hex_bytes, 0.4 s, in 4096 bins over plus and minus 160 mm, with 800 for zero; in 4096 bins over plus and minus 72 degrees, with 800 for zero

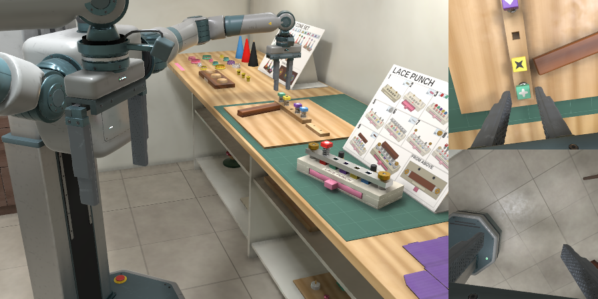R -162 310 635, 0 100 0, -35 0 -94, 128. L 231 495 1819, 0 100 0, -95 0 -31, 40. Base. Camera 1382, 0 39 92, 100 0 0

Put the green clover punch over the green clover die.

8008008008008008000007F780B8D67FE7FF81CB02800800800
